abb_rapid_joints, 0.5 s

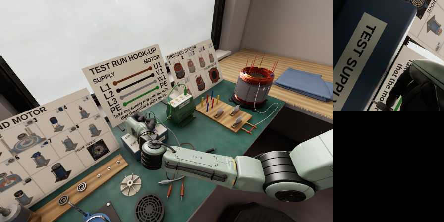R joints -36 22 74 -72 -58 -9, 731 192 897, 53 -82 -22, 83 55 -4, 0, tips 22 43 129, 25 66 131, 8 53 78, -14 51 70. Torso joints 620. Camera 272 431 1362, 60 -47 -65, -66 -75 -7
MoveAbsJ [-35.7,21.9,74.3,-72.2,-57.5,-9.1], vmax, fine, tool0;
g_MoveTo 0.0;
Set_thumb [22.4,42.5,128.8];
Set_index [24.9,66.5,130.8];
Set_middle [8.3,53.5,78.2];
Set_ring [-13.7,50.8,69.7];
Set_torso [620.1];

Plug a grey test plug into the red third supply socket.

MoveAbsJ [-35.7,21.8,74.0,-72.2,-57.4,-8.8], vmax, fine, tool0;
Set_thumb [23.3,50.6,125.7];
Set_index [25.8,58.5,126.9];
Set_middle [8.3,54.5,75.9];
Set_ring [-13.7,51.5,68.1];
